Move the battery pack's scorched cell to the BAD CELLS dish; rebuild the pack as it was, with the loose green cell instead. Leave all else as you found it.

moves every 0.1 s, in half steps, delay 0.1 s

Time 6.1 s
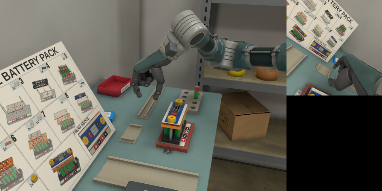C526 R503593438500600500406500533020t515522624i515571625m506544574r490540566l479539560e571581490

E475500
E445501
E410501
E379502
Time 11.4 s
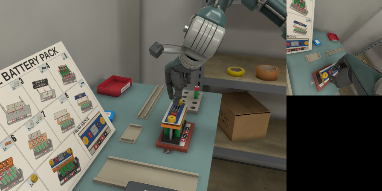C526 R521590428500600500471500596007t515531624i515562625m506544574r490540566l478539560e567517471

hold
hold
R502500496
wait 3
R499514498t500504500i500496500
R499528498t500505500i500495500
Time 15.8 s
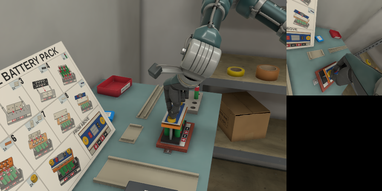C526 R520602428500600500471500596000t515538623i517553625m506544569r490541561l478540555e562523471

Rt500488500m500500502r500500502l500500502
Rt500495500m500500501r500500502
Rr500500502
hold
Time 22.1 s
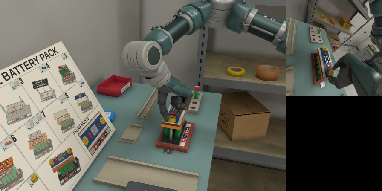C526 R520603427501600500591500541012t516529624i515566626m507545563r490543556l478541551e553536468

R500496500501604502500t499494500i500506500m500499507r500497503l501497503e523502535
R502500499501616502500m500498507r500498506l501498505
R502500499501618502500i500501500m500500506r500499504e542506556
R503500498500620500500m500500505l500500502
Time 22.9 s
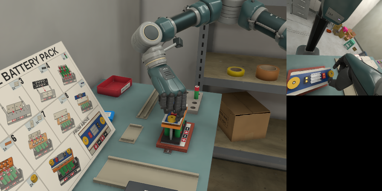C526 R520602428500600500548500412020t516523624i515571626m507543574r490540563l478539557e570538488

R502500496501618502500r500500502
R502500496499612503500r500500502
R502498496499606503500l500500501e567440511
R502498496499590503500
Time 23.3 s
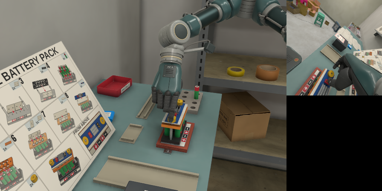C526 R520602428501600500461500408020t516523624i515571626m507543574r490540566l479539559e589532498

R501496494501568502500
R501500494501554502500e513422462
R501500497500550500500
R502498499500550500500e502410434
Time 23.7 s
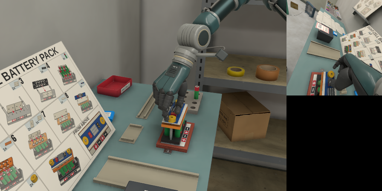C526 R520602428500600500429500429020t516523624i515571626m507543574r490540566l479539560e593520493

R502498499500548500500e499436448
R503498498501544502500e499466469
R502500499500542500500e497496495
R501500497500542500500e495516511
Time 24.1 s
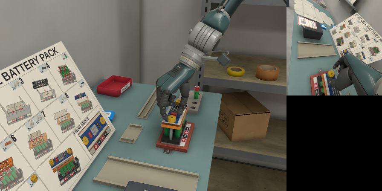C526 R521602428500600500409500458020t516523624i515571626m507543574r490540566l479539560e593506483

R498500497500544500500e491530523
R499498496501552502500e483540525
R499498496501576502500e461552521
R501498497501600502500e435554503
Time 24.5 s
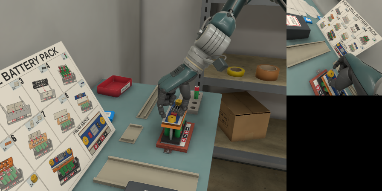C526 R520602428500600500401500487020t516523624i515571626m507543574r490540566l479539560e591511486

R499498498500614500500
R501500497500618500500
R501500494501620502500e415478408
R502500496503614501500
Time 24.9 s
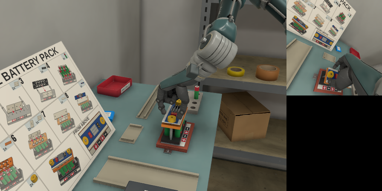C526 R520602428500600499421500561020t516523624i515571626m507543574r490540566l479539560e576516481

R502498496502594499500
R503500498501570497500e466500456
R503500498500538500500
hold
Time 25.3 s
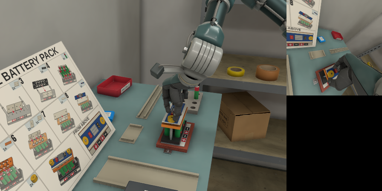C526 R520602428500600500469500595020t516523624i515571626m507543574r490540566l479539560e565515467

hold
hold
hold
R502508499t499503500i500496500
R501514502t499504500i500494500
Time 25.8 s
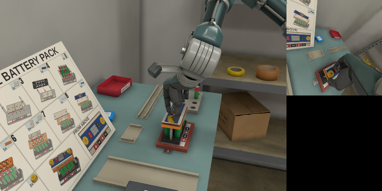C526 R520602427500600500471500596020t516523624i515571626m507543574r490540566l479539560e564514465

R503514501t500504500i500494500
R502506499t500504500i500494500
Rt500504500i500494500
R501498497500496500500t500504500i501493500
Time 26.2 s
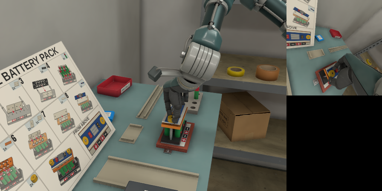C526 R520604428500600500471500596011t515528624i515564626m507543574r490540566l479539560e563515466

R501500497500478500500t500501500i500496499
R501500497500452500500t500506498i501492497m500500499r500500499l500500499
R502500496500420500500t501511497i502487496m500500497r500500497l501500497e541498552
R502500496500396500500t501514496i502485495
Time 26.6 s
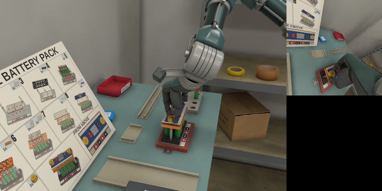C526 R520604428500600500456500590009t515529624i515562626m507544574r490540566l479539560e565515468

R503498498500382500500m500500497r500500497l501501497e579516590
R503500498500380500500t501514496i503484494m500500497r500500497l501500497
R503500498500386500500i503484495m500500497l500500498
R503502498500392500500m500500497r500500497l500500498e579530565
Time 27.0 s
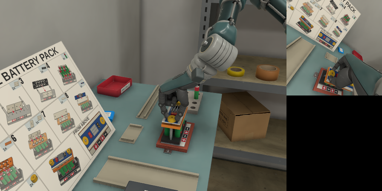C526 R520604428500600500403500524008t516530624i515561626m507544569r490540561l479539555e584520489

R503502498499406498500e561504534
R503500498499422498500t500512496m500500497r500501497l500501498
R502502496499434498500
R503502498500438500500t500512497m500500497l500501498e515536526
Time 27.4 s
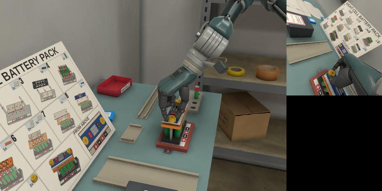C526 R520604428500600500405500469007t516531624i516562626m507544566r491541558l479540553e592520493

R502502499499438498500m500501498r499501499e507572539
R502502499499436498500e499596542
R503502498499434498500e492602534
R503502498499430498500t501513496m500500499r500501499l500501499e482602524
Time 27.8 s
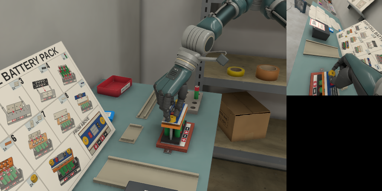C526 R520604428500600500427500431008t515530624i516562626m507545563r490542557l478541551e593531499

R503504498501414497500e463602510
R503504498501398497500
R503502498501386497500
R503502498501382497500
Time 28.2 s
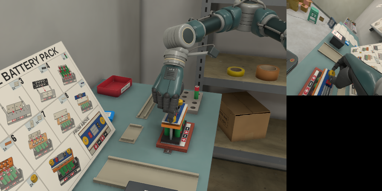C526 R520604428499600501477501403008t515531624i516562626m507545563r490543556l478542551e587549502

R503502498499380496500e408522444
R502502499499378496500
R501500497501378497500e415494429
R501502497501378497500e423486427
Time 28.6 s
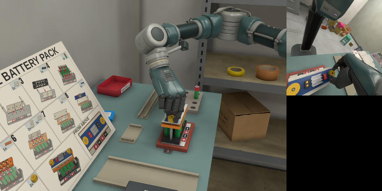C526 R520604428499600500556500417008t515530624i516562626m507545562r490543556l478542551e570554492

R501500497503380498500e431474425
R501500497503380498500e445444424
R501500497502380499500e461418427
R501498497502382499500e472420432
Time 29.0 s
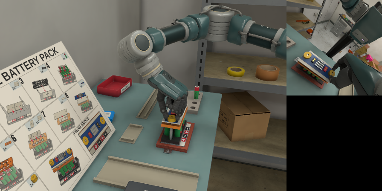C526 R520604428499600499600501496008t516530624i516562626m507545562r490543556l478542551e555544475

R501500497503402498500
R501500497503428498500e490480473
R501500497502460499500
hold
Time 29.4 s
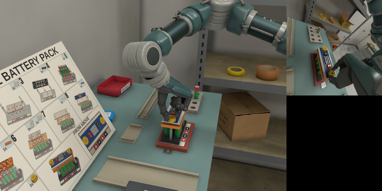C526 R520604428500600499586500551008t516530624i516562626m507545562r490543556l478542551e553538469

hold
hold
R501500497501502502500t501506499i501492498
R501500497501506502500t500499500i500499500
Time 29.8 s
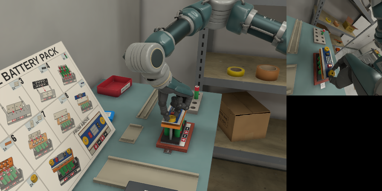C526 R520604428500600500582500557008t516530624i516562626m507545562r490543556l478542551e553537468

R501498497i500501500
R501496497500506500500t500499500i500501500
R501490497500524500500t500498500i500502500
R501484497500548500500t500497500i500502500e506498508
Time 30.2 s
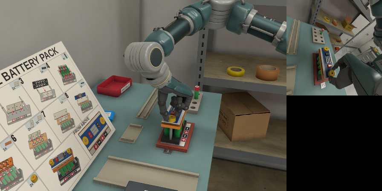C526 R520603428500600500587500550012t516528624i516565627m507545562r490543556l478542551e553537469

R502488499500580500500t500492500i500509499m500499504r500500503l500499503e512500518
R502496499500604500500t499495500i499507499m500499506r500499504e522504533
R502500499500616500500m499500507r500497504l501498506
R503500498500618500500m499500506r500498505l501499503e543508558
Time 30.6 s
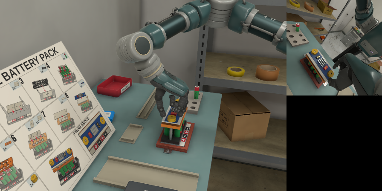C526 R520602428500600500599500486021t515522624i515572626m507544568r490541560l478540554e557538475

R503500498500618500500m500500505r500499505
R503500498501618502500i500499500r500501503l500500502e568500570
R503500498499618503500m500500502r500500502e576510575
R502500496499620503500r500500502
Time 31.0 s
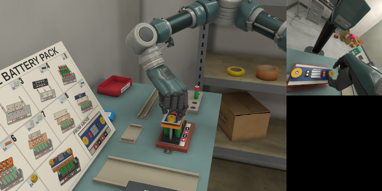C526 R520602428500600501565500424021t515522624i515572626m507544573r490540564l478539557e566538484

R502500496499620503500l500500502e590490560
R502498496501618502500m500500501
R502498496501614502500e579450525
R502500496499610503500
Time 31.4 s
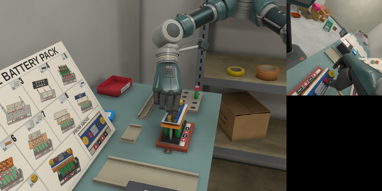C526 R520602428501600501478501402021t515522624i515572626m506543574r490540566l478539559e586533497

R502498496499588503500l501500500e546424486
R502498496499560503500
R499498496501544502500
R501500497500540500500
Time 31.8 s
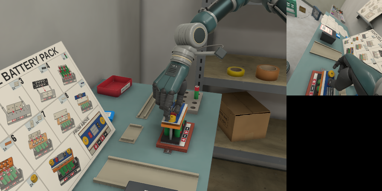C526 R520602428500600500437500422021t515522624i515572626m506543574r490540566l479539559e592522495

R501498497500540500500
R503500498500540500500e501442454
R502498496503542501500e500466471
R502500499500542500500e500486486
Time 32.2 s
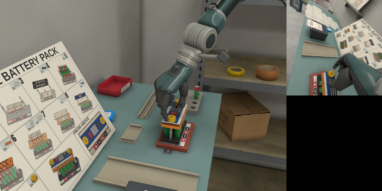C526 R521602428500600500416500446021t515522624i515572626m506543574r490540566l479539559e593507484

R499498498500542500500e498498497
R501500497500542500500e495514511
R499498496501544502500e491528523
R501500497501552502500e483540525
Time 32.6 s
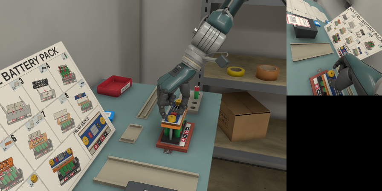C526 R520602428501600500405501468021t515522624i515572626m506543574r490540566l479539559e593507484

R501500497501576502500e461554521
R501500497500600500500e435552503
R499498496498614501500
R499498496501618502500
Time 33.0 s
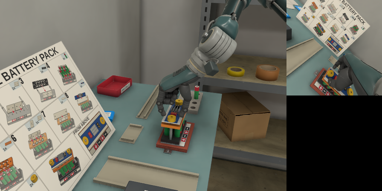C526 R520602428500600499406501534021t515522624i515572626m506543574r490540566l479539559e581517485

R499498496503620501500e416478409
R502498496502616499500
R503500498500594500500
R504500499502568499500e465500454
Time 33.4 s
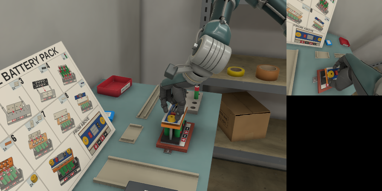C526 R520602428500600500450500587021t515522624i515572626m506543574r490540566l479539559e569514472

R503500498502536499500
R502500496500514500500
hold
hold
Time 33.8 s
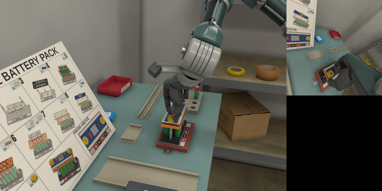C526 R520602428499600500471500596021t515522624i515572626m506543574r490540566l479539559e564514466

hold
Ri500499500
R501506497t500504500i500495500
R499512498
R499512498t500504500i500494500
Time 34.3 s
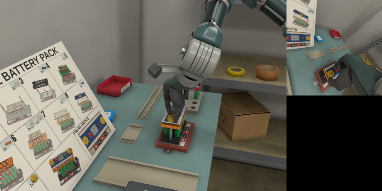C526 R520603428500600500471500596017t515524624i515569626m506543574r490540566l479539559e564515466

R501506497t500504500i500494500
Rt500504500i500494500
R503500498500496500500t500504500i500498500
R502500499500476500500t500501500
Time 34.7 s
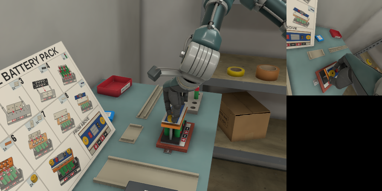C526 R520604428500600500470500596010t515529624i515564626m506543574r490540566l479539559e563515466

R501500497500452500500t500504499i501492498m500500499r500500499
R502500499500420500500t501509497i502486496m500500497r500500497l500500498e542498549
R502500499500396500500t501514496i503483495
R503498498500384500500i502485495m500500497r500500497l501500497
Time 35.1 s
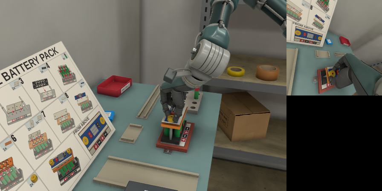C526 R520604428500600500435500576008t516529624i515561626m507543572r490540564l479539558e568515471

R502500496500382500500t500514496m500500497r500500497e585528592
R502500496500386500500m500500497r500500497l501500498
R502500496500392500500t499514496m500500497r500500497l500500498e579528565
R503502498500406500500e560512540
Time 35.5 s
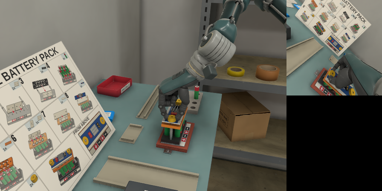C526 R520604428500600500400501497008t517530624i515561626m507544568r490540560l479540555e587521491

R503500498500422500500t499513496m500500497r500501497l500500498
R502500499499432498500
R502502499499436498500i503484495m500500497l500501498e517536525
R502502499499438498500m500500497r499501498e509572539
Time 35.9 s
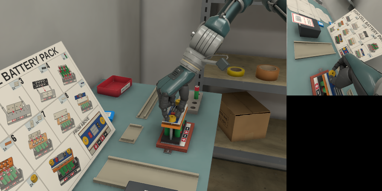C526 R520604428500600501414500449008t516530624i515562626m507544565r491541558l479540553e593523495

R502502499499436498500e500596543
R502502499499434498500m500501499r500501499l500501499e492600534
R501502497500426500500e479606523
R501502497500410500500r500502499l500501499e462602508
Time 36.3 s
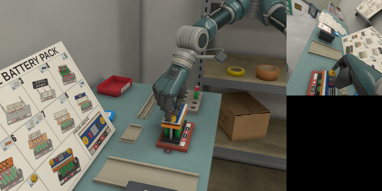C526 R520604428500600500440500420008t516530624i516562626m507544563r490542556l478541551e593536501

R502502499499396498500
R502502499499386496500
R501502497501382497500
R501502497501378497500e406518442
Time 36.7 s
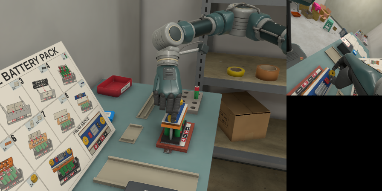C526 R520604428500600500509500400008t516530624i516562626m507545563r490543556l478542551e583552500

R501500497501378497500
R501500497501378497500e414494428
R501500497501380497500e426486429
R501500497502380499500e435470428
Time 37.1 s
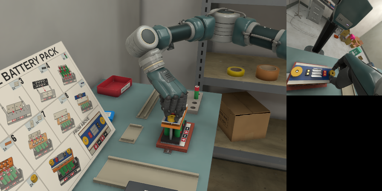C526 R520604428499600499580500440008t516530624i516562626m507545563r490543556l478542551e566554488

R501500497502378499500e449438426
R501498497503378501500e459418424
R501498497504384499500e473424434
R501500497503406498500
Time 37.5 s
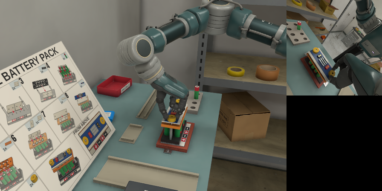C526 R520604428499600499596501528008t516530624i516562626m507545563r490543556l478542551e554540471

R501500497503432498500e491480475
R501500497502462499500
hold
Rt500510498i501487496
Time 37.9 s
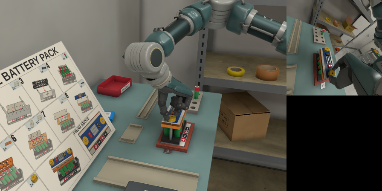C526 R520604428501600500582500557008t516530624i516562626m507545563r490543556l478542551e553537468

R501500497501500502500t500506499i501491497
Rt500505499i501493498r500500501l500500501
Rt500507499i501492498m500500501
R499500496500502500500t500503499i500496499
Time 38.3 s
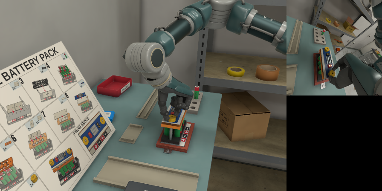C526 R520604428500600500582500557009t516529624i516562626m507545563r490543556l478542551e553537468

R501500497500506500500t500500499i500499500m500500499r500500499l500500499
R502498496t500499500i500501500m500500499
R502496496t500498500
R502492496500516500500t500498500i500502499
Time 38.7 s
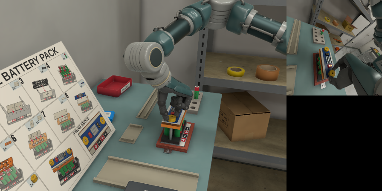C526 R520604428500600500584500555011t516528624i515564626m507545563r490543556l478542551e553537468

R501486497500538500500t500496500i500503499
R502488499500568500500t500494500i500509499m500501503r500499504l501498502e509498513
R502494499501594502500t500496500i500507500m500498507l501497504e518502527
R502498499501612502500i500504500m500498508r500498507l500499504
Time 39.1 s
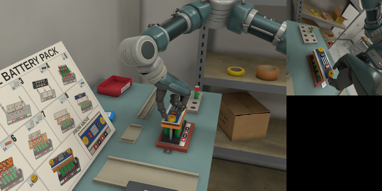C526 R520602428500600500597500525019t515523624i515570625m507545564r490542558l478540552e554537470

R502500499500618500500m499499507r500499504l500499503e538510554
R502500499500620500500i500499500m499501505r500500503
R503500498500620500500r500500502l501500502e562492565
R503500498499618503500l501500502e573508574
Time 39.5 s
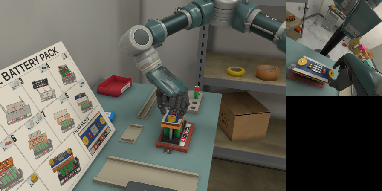C526 R520602428500600501584500445020t515522624i515572625m506543573r490541563l478539556e561538480

R502498496499618503500r500500502
R502500496499618503500l500500502
R501500497501620502500r500499502e588476550
R502500496501616502500l500500502
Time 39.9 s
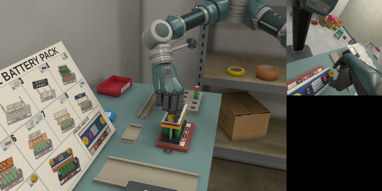C526 R520602428501600500516500401020t515522624i515572625m506544574r490541565l479539558e577539493

R502498496499612503500e574438513
R502498496499598503500
R502498496499572503500
R501500494501550502500e516432470
